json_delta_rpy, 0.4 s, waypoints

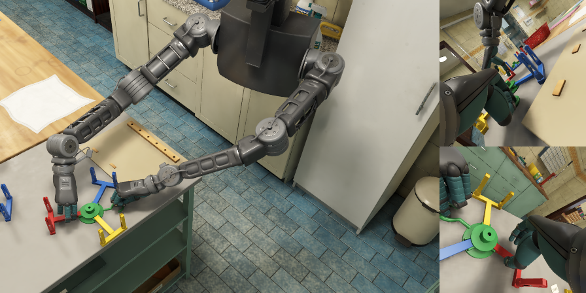R 759 -348 42, 15 -13 -98, 72 69 2, 38, tips 15 21 124, 23 73 125, 6 73 126, -10 40 66. L 646 -239 9, 34 -31 -89, -50 74 -45, 0, tips 21 -44 80, 17 -50 125, 6 -44 75, -10 -40 67. Base. Camera 1269 327 1149, -66 -24 -72, -41 91 8

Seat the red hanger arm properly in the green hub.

{"right": {"position": {"x": -1.2, "y": 0.9, "z": -10.8}, "rotation": {"roll": 0.0, "pitch": 0.0, "yaw": -0.1}, "grip": 0.38, "thumb": {"thumb_x": 0.1, "thumb_y": 2.1, "thumb_z": 0.0}, "index": {"index_x": 0.0, "index_y": -2.4, "index_z": 0.0}, "middle": {"middle_x": -0.1, "middle_y": -3.0, "middle_z": 0.1}, "ring": {"ring_x": 0.5, "ring_y": 0.0, "ring_z": -0.2}}, "left": {"position": {"x": -3.0, "y": 0.9, "z": -5.0}, "rotation": {"roll": 0.2, "pitch": 0.3, "yaw": 0.0}, "thumb": {"thumb_x": 0.3, "thumb_y": -0.4, "thumb_z": 0.4}, "index": {"index_x": -0.2, "index_y": 0.9, "index_z": -0.7}, "middle": {"middle_x": 0.0, "middle_y": 0.0, "middle_z": -0.1}, "ring": {"ring_x": -0.1, "ring_y": 0.2, "ring_z": 0.1}}, "base": {"forward": 0.2, "left": -0.1, "turn_left": 0.0}}
